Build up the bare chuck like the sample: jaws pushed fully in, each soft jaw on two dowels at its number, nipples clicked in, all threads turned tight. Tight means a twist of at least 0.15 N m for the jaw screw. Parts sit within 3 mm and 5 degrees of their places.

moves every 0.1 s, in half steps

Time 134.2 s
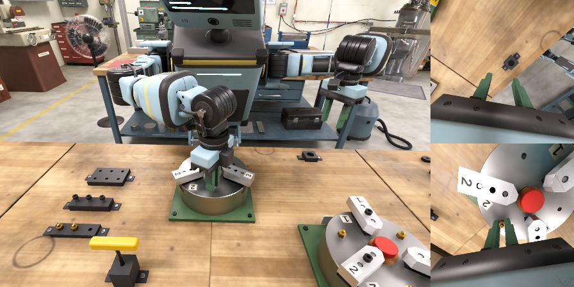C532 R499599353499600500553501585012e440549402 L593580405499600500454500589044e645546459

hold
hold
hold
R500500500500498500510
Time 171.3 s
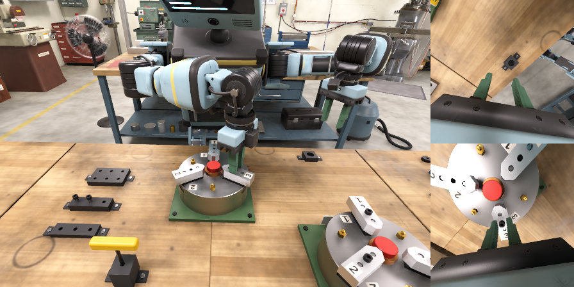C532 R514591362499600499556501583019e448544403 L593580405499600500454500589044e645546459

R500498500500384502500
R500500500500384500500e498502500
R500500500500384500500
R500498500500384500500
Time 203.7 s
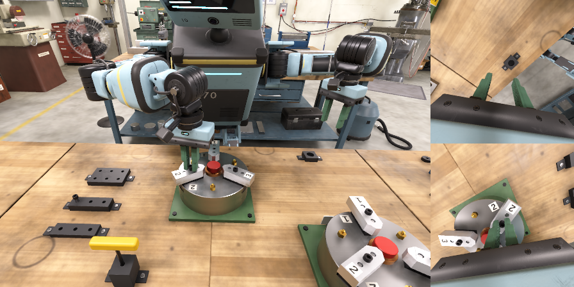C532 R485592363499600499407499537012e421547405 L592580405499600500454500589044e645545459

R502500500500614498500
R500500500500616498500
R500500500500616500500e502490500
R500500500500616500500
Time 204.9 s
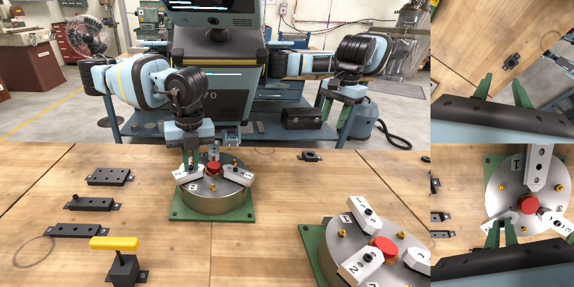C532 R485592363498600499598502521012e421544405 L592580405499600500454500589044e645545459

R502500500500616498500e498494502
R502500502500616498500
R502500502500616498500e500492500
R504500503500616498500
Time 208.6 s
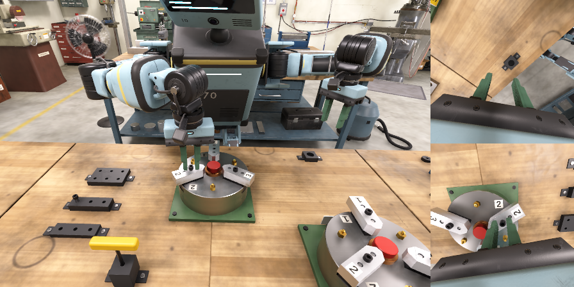C532 R485591363499600499403499476019e421547405 L592580405499600500454500589044e645546459

R500500500500432500500
R500500500500476500481
hold
hold
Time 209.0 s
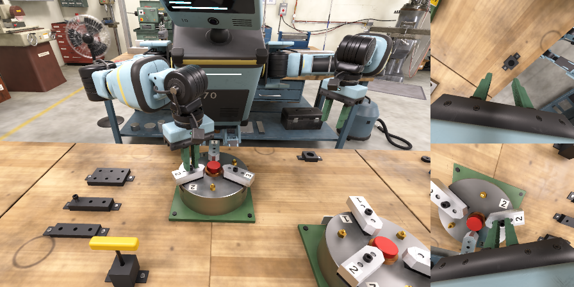C532 R485591363499600500415499448012e421548405 L592580405499600500454500589044e645546459

hold
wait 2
R502500500500550500500
R502500500500598500500e498496502
R502500500500614498500
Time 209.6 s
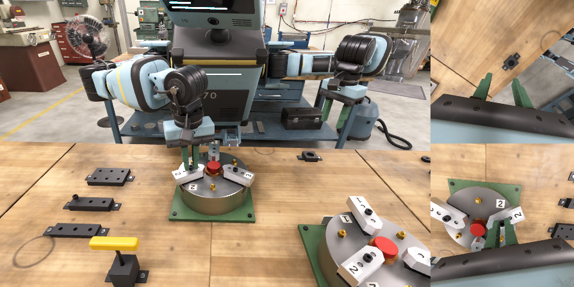C532 R485591363499600500402499482012e421547405 L592580405499600500454500589044e645546459

R502500500500616500500e495492503
R502500500500616500500
R502500500500616500500
R502500500500618500500e498498502
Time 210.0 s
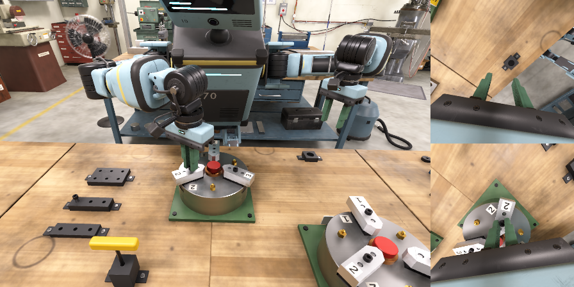C532 R485591363499600500424499565012e421547405 L592580405499600500454500589044e645546459

R502500500500616500500
R502500500500616500500e495494503
R502500500498616500500
R502500500500616500500
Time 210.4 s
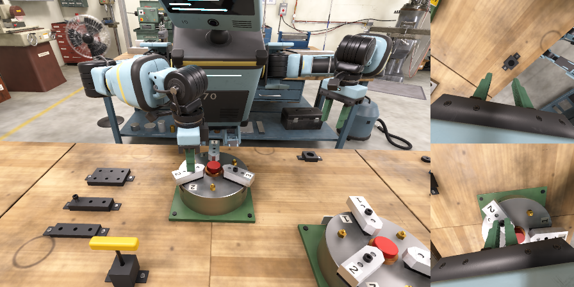C532 R485591363499600499502501600012e421545405 L592580405499600500454500589044e645546459

R502500500500616498500e498496502
R502500500500616498500
R502500500500616500500
R502500500500618500500e502492500
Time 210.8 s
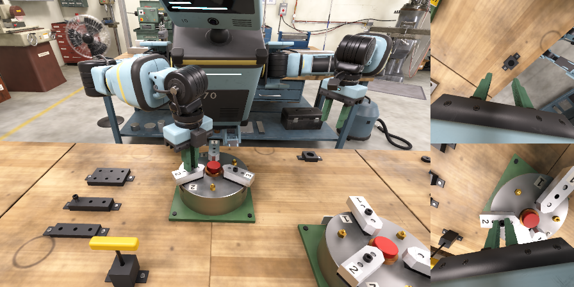C532 R485591363498600499579502561012e421545405 L592580405499600500454500589044e645546459

R502500500500616498500
R502500500500616498500
R502500500500616500500e502492500
R502500500500616500500
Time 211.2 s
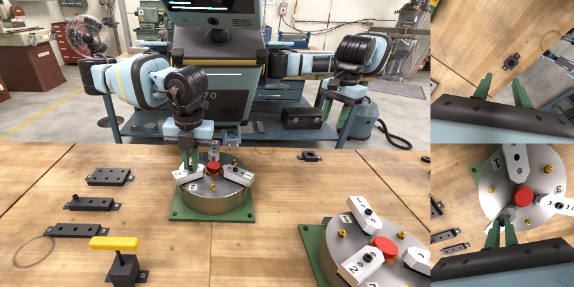C532 R485591363498600500597502477012e421543405 L592580405499600500454500589044e645546459

R502500500498616498500
R502500500498616498500e496490501
R502500500500616500500
R502500500500616500500
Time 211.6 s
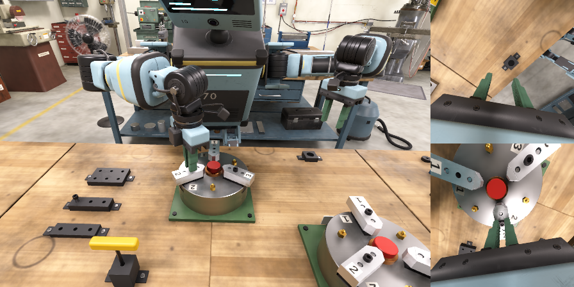C532 R485591363498600500543500410012e421542405 L592580405500600500453500589044e645546459

R502500500500608498510
R502500500500568498508e498494500
hold
R500498500
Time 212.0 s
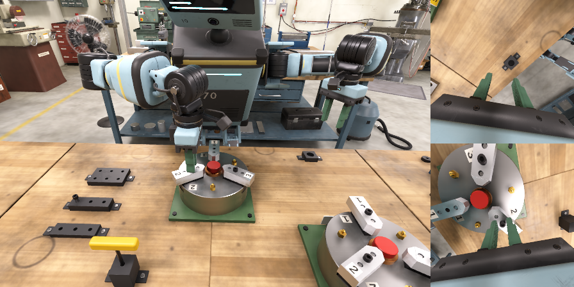C532 R485591363499600500493500400020e421541406 L593580405499600500454500589044e645546459

R498502500500492500500
R498500500500450500500
R500500500500406500500
R500500500500388500500e502502498
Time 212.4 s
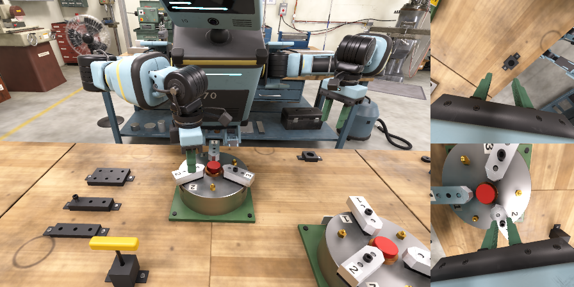C532 R485591363499600500529500404020e421542405 L592580405499600500454500589044e645546459

R500500500500384500500
R500500500498384500500
R500500500500384500500e498508500
R500500500500384502500
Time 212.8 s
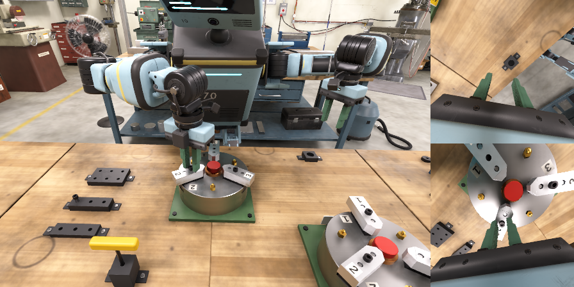C532 R485591363499600499588500452020e421543405 L593580405499600500454500589044e645546459

R500498500500384502500e498502502
R500498500500384500500
R500502500500384500500
R500502500500384500500e502504498
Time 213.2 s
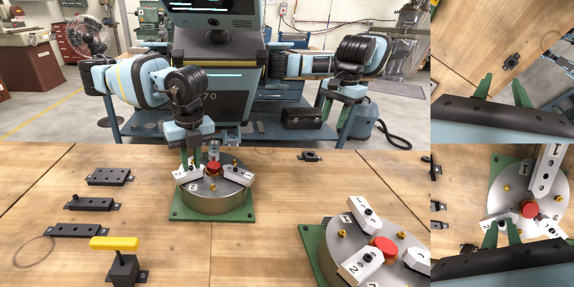C532 R485591363499600499588501548020e421545405 L593580405499600500454500589044e645546459

R500500500500384500500
R500500500500384502500
R500502500500384502500e500504500
R500498500500384500500
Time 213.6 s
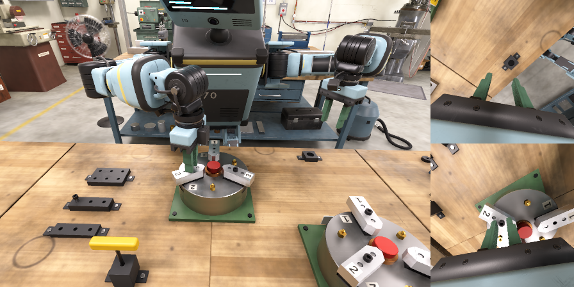C532 R485591363499600499529501596020e421546405 L592580405499600500454500589044e645546459

R498500500500384500500
R500500500500384500500e500498500
R500500500500384500500
R500500500500384500500
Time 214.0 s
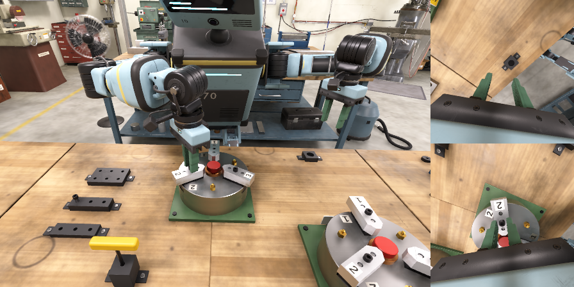C532 R485591363499600500435500576020e421546405 L593580405499600500454500589044e645546459

R500500500500384500500
R500500500498384500500e502500498
R500500500500384500500
R500500500500384500500
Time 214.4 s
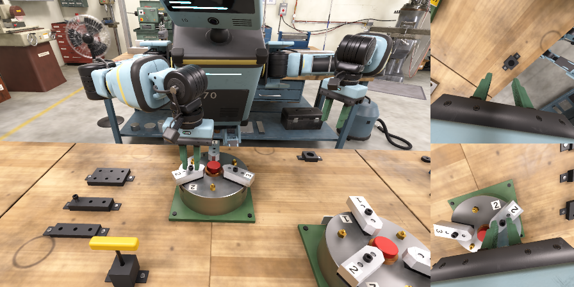C532 R485591363499600499400499498020e421547405 L592580405499600500454500589044e645545459

R500502500500392500500e502502498
R500500500498432500500
R500500500500476500480
hold
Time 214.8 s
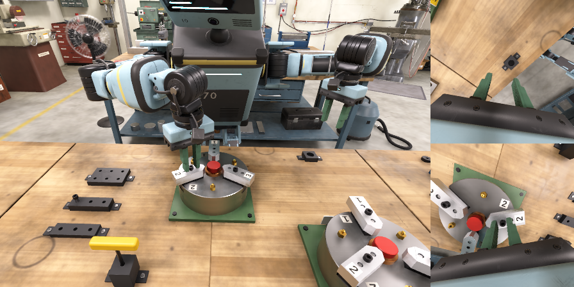C532 R485591363499600499415499448020e421548405 L593580405499600500454500589044e645546459

R500500500
hold
hold
hold
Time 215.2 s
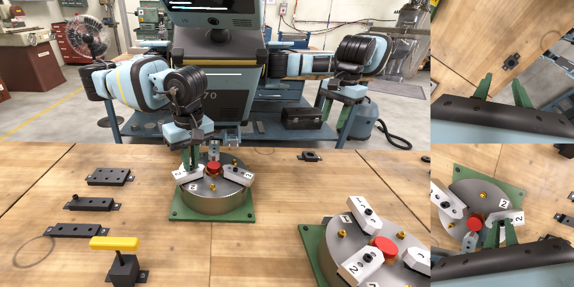C532 R485591363499600500415499448012e421548405 L592580405499600500454500589044e645546459

hold
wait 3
R502500500500550500500
R502500500500598500500e498496502
R502500500500614500500
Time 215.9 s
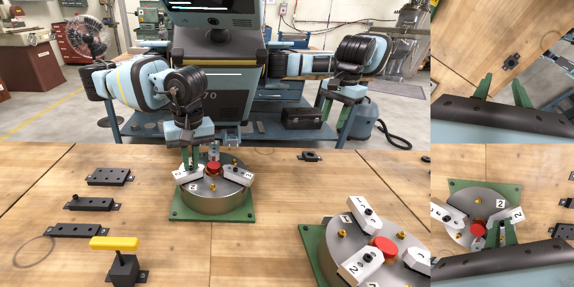C532 R485591363499600500402499482012e421547405 L592580405499600500454500589044e645546459

R502500500500616500500
R502500500500616500500e495494503
R502500500500616500500
R502500500500618500500
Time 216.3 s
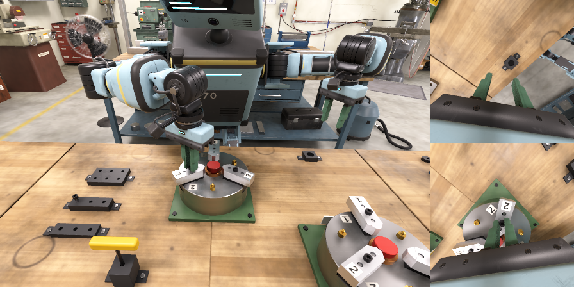C532 R485591363499600499424499565012e421546405 L592580405499600500454500589044e645546459

R502500500500616500500e498498502
R502500500500616500500
R502500500500616500500e500490502
R502500500500616500500
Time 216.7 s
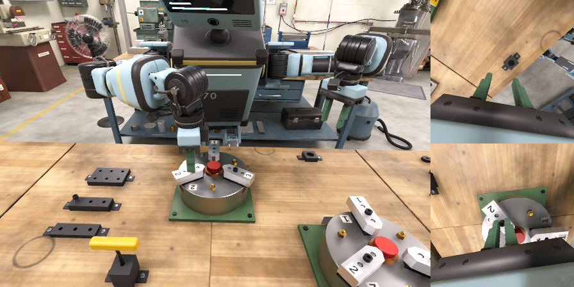C532 R485591363498600499502501600012e421545405 L592580405499600500454500589044e645546459

R502500500500616500500
R502500500500616498500
R502500502498616498500e498496500
R502500502500616500500
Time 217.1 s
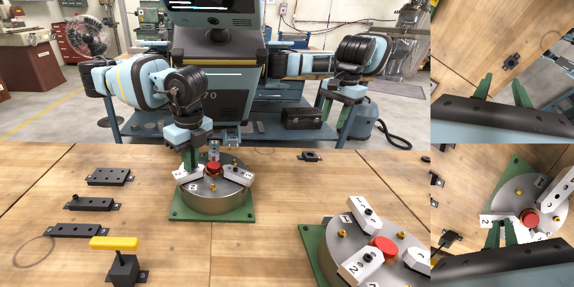C532 R485591363499600499579502561012e421545405 L592580405499600500454500589044e645546459

R502500502500616500500e502492500
R502500500500616498500
R502500500500616498500e498494502
R502500502500616498500
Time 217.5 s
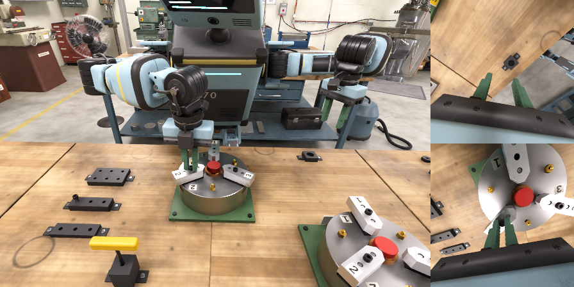C532 R485591363499600500597501477012e421543405 L592580405499600500454500589044e645546459

R502500502500616500500e498494502
R502500500500616500500
R502500500500616498500e498488502
R502500500500616498500
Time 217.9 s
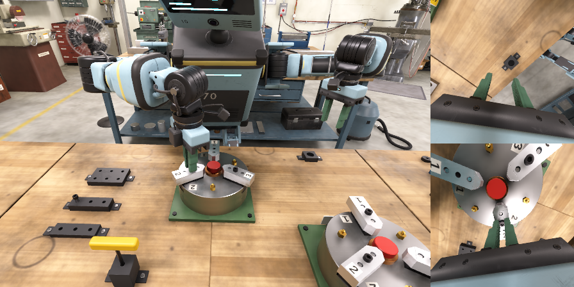C532 R485591363499600500544500410012e421542405 L592580405499600500454500589044e645546459

R502500500500608500510
R502500500500566500508
R502500500498524500500
hold
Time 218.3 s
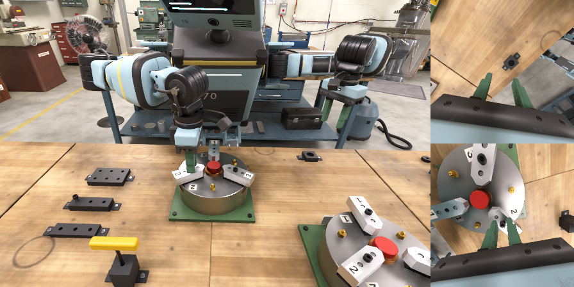C532 R485592363499600499493499400020e421541405 L593580405499600500454500589044e645546459

R498500500500492500500
R498500500502450500500
R500500500500406500500e498506500
R500500500500386500500
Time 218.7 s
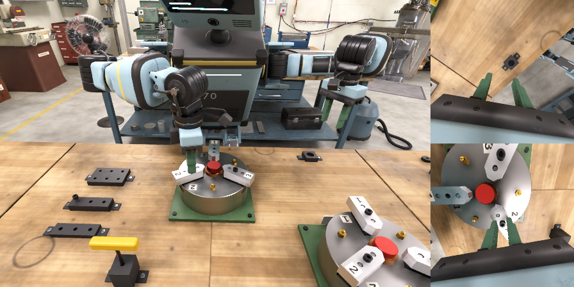C532 R485592363499600500529500404020e421542405 L593580405499600500454500589044e645546459

R500498500500384500500e500500500
R500500500500384500500
R500500500500384500500
R500502500500384502500
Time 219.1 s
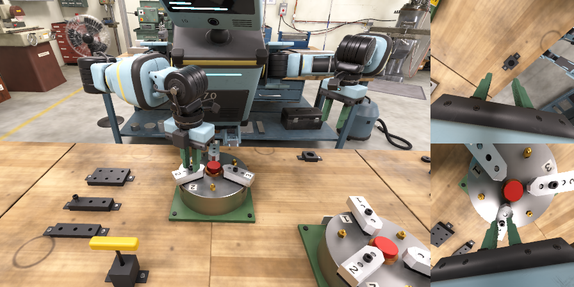C532 R485591363499600500593501462020e421543405 L593580405499600500454500589044e645546459

R500500500500384502500e498502502
R500500500500384500500
R500500500500384500500
R500502500500384500500e502504498
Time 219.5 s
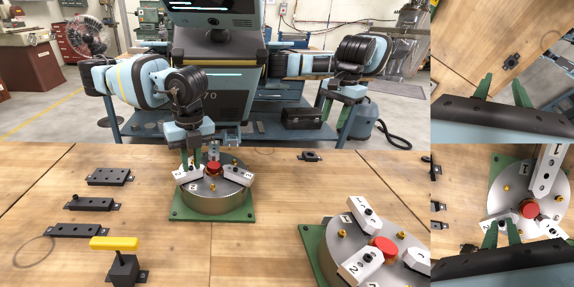C532 R485591363499600499588501548020e421545405 L593580405499600500454500589044e645546459

R500500500500384500500
R500500500500384500500
R500502500500384502500e500502500
R500498500500384502500
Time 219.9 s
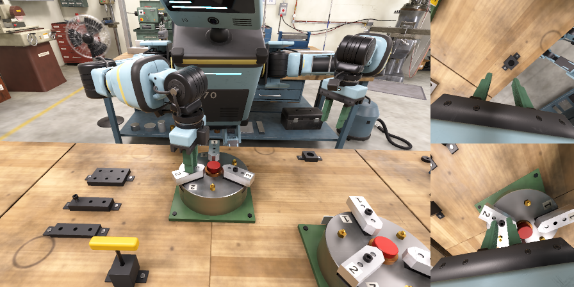C532 R485592363499600499529501596020e421546405 L592580405499600500454500589044e645546459

R500498500500384500500
R500500500500384500500e500500500
R498502500500384500500
R500500500500384500500
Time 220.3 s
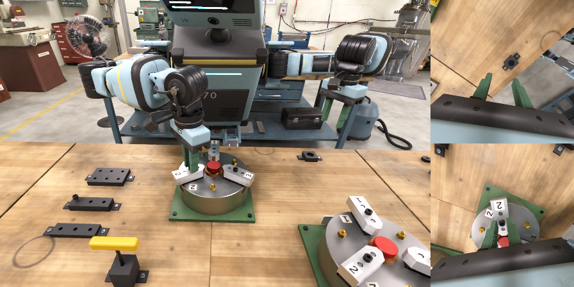C532 R485591363499600499435500576020e421546405 L592580405499600500454500589044e645545459

R500500500500384500500
R500500500500384500500e502500498
R500500500500384500500
R500498500498384500500
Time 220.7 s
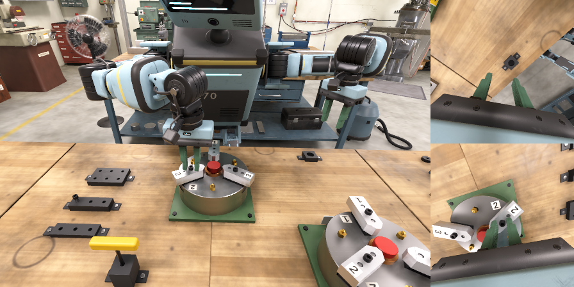C532 R485591363499600500400499498020e421547405 L593580405499600500454500589044e645546459

R500500500500392500500e500498500
R500502500500434500500
R500500500500476500480
R500500500
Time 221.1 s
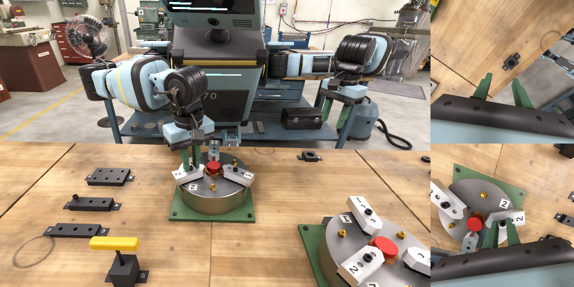C532 R485591363499600499415499448012e421547405 L593580405499600500454500589044e645546459

hold
hold
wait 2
R502500500500550500500
R502500500500600500500
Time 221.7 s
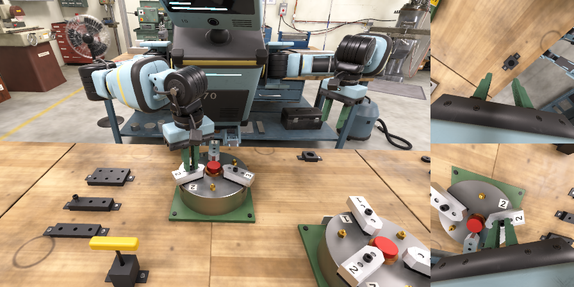C532 R485591363499600500412499452012e421547405 L592580405499600500454500589044e645546459

R502500500500616500500e495496503
R502500500500616500500
R502500500500616500500
R502500500498616500500e500496500
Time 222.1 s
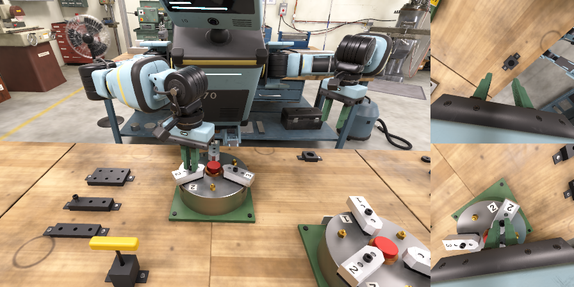C532 R485592363499600500411499546012e421547405 L592580405499600500454500589044e645546459

R502500500498616500500
R502500500500616498500
R502500500500618498500e498494502
R502500500500616498500
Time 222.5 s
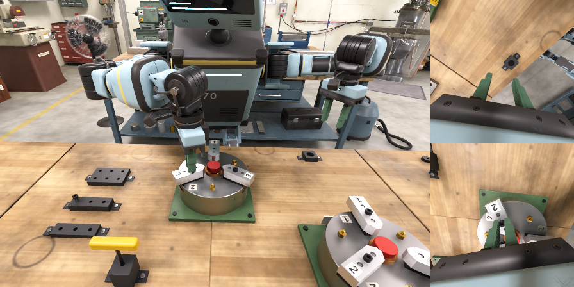C532 R485592363499600499481500598012e421546405 L592580405499600500454500589044e645546459

R502500500500616500500
R502500500500616500500e502494500
R502500500500616498500
R502500500498616498500
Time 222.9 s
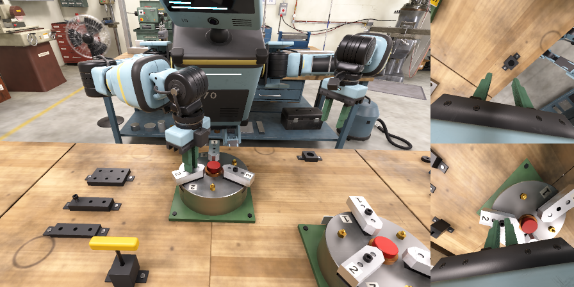C532 R485592363499600500564501577012e421545405 L592580405499600500454500589044e645545459

R502500502500616500500e498494502
R502500502500616500500
R502500502500616500500
R502500502500616498500e500494500
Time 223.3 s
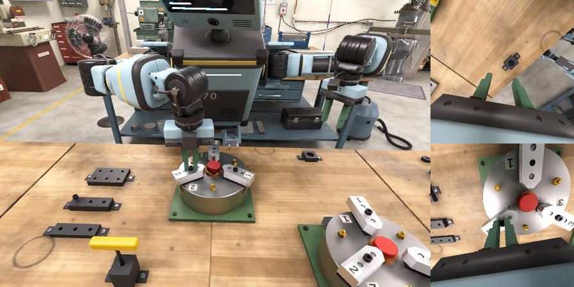C532 R485592363498600499600502499012e421544405 L592580405499600500454500589044e645546459

R502500500500616498500
R502500500500616498500e498492502
R502500500500616498500
R502500502500616500500
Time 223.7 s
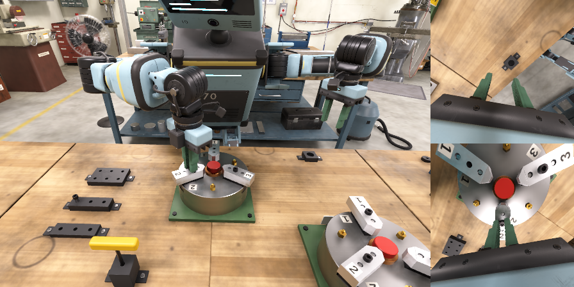C532 R485592363499600500571501429012e421543405 L592580405499600500454500589044e645546459

R502500500500616500500e500490502
R502500500500608500510
R502500500500568500508
R500500500500524500500
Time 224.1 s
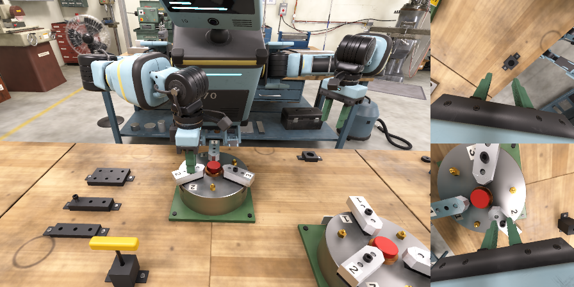C532 R485592363499600500494500400020e421541405 L593580405499600500454500589044e645546459

hold
R498500500498490500500
R500500500500450500500
R500500500500406500500e498506500
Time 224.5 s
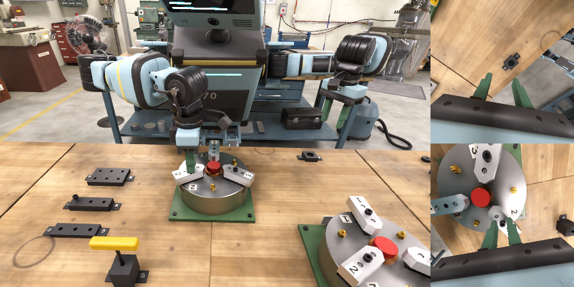C532 R485592363499600500509500400020e421542405 L592580405499600500454500589044e645546459

R500500500500388500500
R500500500500384500500e500500500
R500500500500384500500
R500500500500384500500
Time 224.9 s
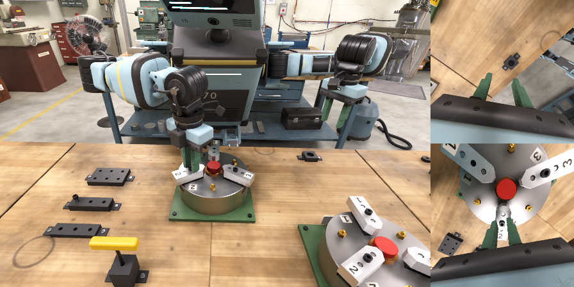C532 R485591363499600499582500443020e421543405 L592580405499600500454500589044e645546459

R500502500500384502500
R500500500500384502500e500504500
R500500500500384500500
R500500500500384500500
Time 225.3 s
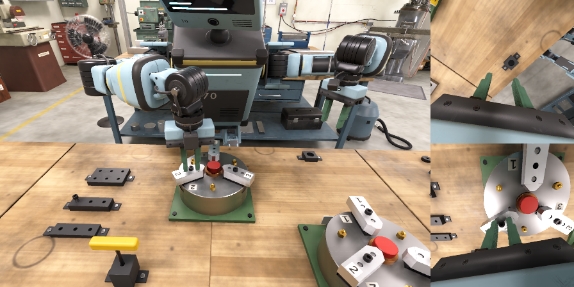C532 R485592363499600499596501527020e421545405 L593580405499600500454500589044e645546459

R500500500500384500500e500500500
R500500500500384502500
R500498500500384502500
R500502500500384500500e498506500
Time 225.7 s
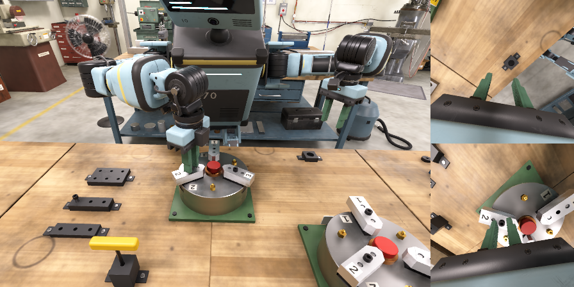C532 R485592363499600499539501592020e421546405 L592580405499600500454500589044e645546459

R498500500500384500500
R500500500500384500500
R502500500500384500500e500502500
R500500500500384502500
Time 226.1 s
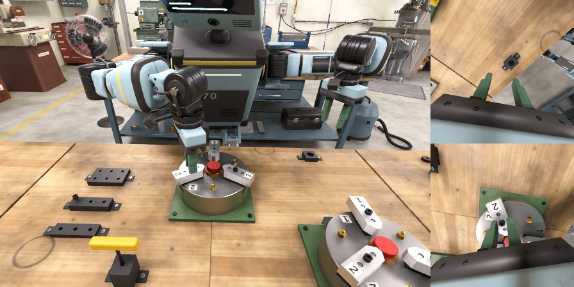C532 R485592363499600499453500589020e421547405 L592580405499600500454500589044e645546459

R498500500500384502500
R500500500500382500500e500502500
R500500500500384500500
R500500500500384500500
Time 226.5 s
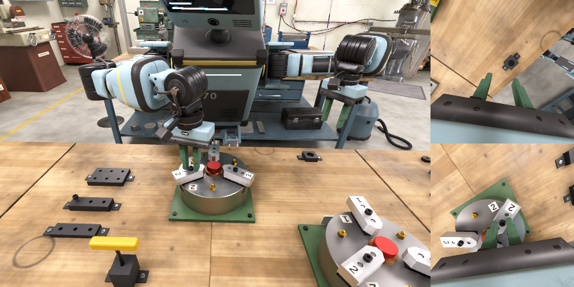C532 R485591363499600499402499520020e421547405 L592580405499600500454500589044e645546459

R500502500500384500500e502502498
R500500500500392500500
R500498500500434500500
R500500500500478500481
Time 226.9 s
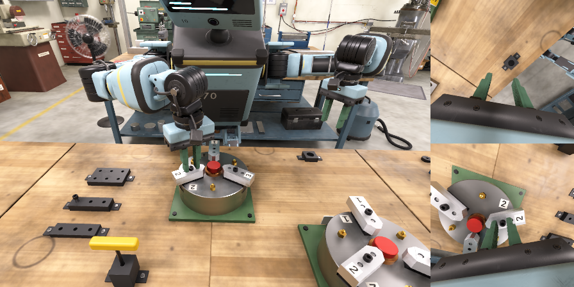C532 R485592363499600500414499449020e421548405 L592580405499600500454500589044e645546459

hold
hold
hold
hold
hold
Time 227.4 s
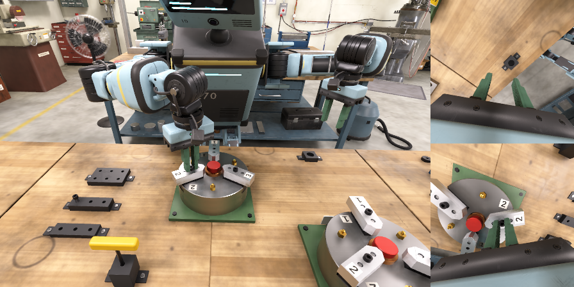C532 R485592363499600499414499448012e421548405 L592580405499600500454500589044e645546459

R502500500500546500500e502492500
R502500500500594500500
R502502500500610500500
R502502500500612498500e496498501
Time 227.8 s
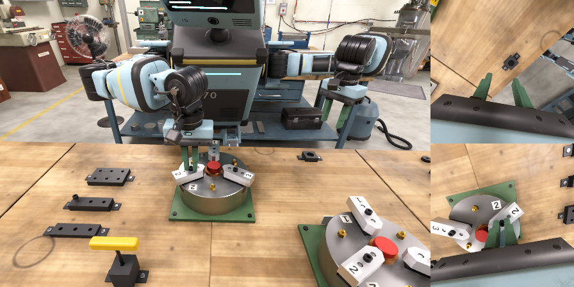C532 R485592363499600499401499512011e421547405 L592580405499600500454500589044e645545459

R502502500500610498500
R502502500500610500500
R502502500500612500500
R502502500500612500500e502494500
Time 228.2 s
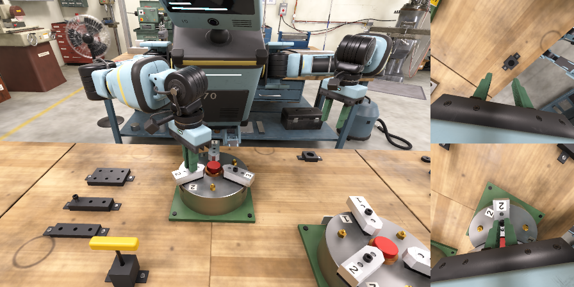C532 R485592363499600499444500583011e421547405 L592580405499600500454500589044e645546459

R502502500500612498500
R502502500500614498500
R502502500500616500500e502492500
R502502500500616500500
